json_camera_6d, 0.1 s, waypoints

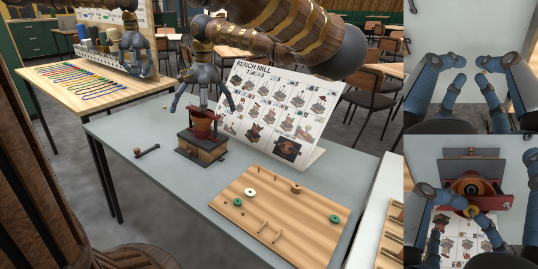R 5 -100 867, 0 85 52, -5 -52 85, 21, tips 0 -20 162, 115 0 177, 0 21 162, -116 0 177. L -293 -285 1035, 0 86 52, -100 3 -4, 31, tips 0 25 179, 25 0 179, 0 -25 179, -25 0 178. Base. Camera 1343, 0 -85 -52
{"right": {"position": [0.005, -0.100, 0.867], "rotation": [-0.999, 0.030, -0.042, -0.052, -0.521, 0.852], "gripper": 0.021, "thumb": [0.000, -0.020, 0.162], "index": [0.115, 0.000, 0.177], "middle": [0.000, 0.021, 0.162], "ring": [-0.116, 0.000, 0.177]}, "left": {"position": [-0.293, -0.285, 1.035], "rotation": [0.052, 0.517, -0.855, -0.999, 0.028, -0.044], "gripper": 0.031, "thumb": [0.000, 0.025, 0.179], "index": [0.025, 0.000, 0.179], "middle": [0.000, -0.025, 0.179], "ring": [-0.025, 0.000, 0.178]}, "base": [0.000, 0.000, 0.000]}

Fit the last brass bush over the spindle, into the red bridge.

{"right": {"position": [0.005, -0.098, 0.868], "rotation": [-0.999, 0.031, -0.042, -0.052, -0.523, 0.851], "gripper": 0.007, "thumb": [0.000, -0.012, 0.157], "index": [0.116, 0.000, 0.177], "middle": [0.000, 0.008, 0.153], "ring": [-0.116, 0.000, 0.177]}, "left": {"position": [-0.293, -0.285, 1.036], "rotation": [0.061, 0.518, -0.853, -0.998, 0.032, -0.052], "gripper": 0.031, "thumb": [0.000, 0.025, 0.178], "index": [0.025, 0.000, 0.179], "middle": [0.000, -0.025, 0.179], "ring": [-0.025, 0.000, 0.179]}, "base": [0.000, 0.000, 0.000]}
